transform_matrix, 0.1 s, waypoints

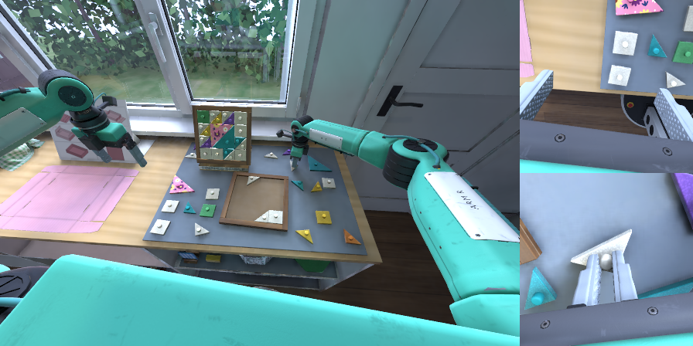R 738 -62 801, 0 0 -100, 99 -14 0, 13. L 441 480 1029, 0 0 -100, 0 -100 0, 110. Base. Head 9 49. Camera 133 15 1401, 65 10 -75, 15 -99 0
right matrix: 0.143 0.990 -0.003 0.738 0.990 -0.143 0.001 -0.062 0.001 -0.004 -1.000 0.801; gripper: 0.013
left matrix: 1.000 0.002 -0.005 0.441 0.002 -1.000 -0.004 0.480 -0.005 0.004 -1.000 1.029; gripper: 0.110
base: 0.000 0.000 0.000
head: 0.155 0.849

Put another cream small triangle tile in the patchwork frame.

right matrix: 0.138 0.990 -0.003 0.732 0.990 -0.138 0.003 -0.060 0.003 -0.003 -1.000 0.814; gripper: 0.008
left matrix: 1.000 0.001 -0.002 0.441 0.001 -1.000 0.000 0.481 -0.002 0.000 -1.000 1.029
base: 0.000 0.001 0.001
head: 0.158 0.848
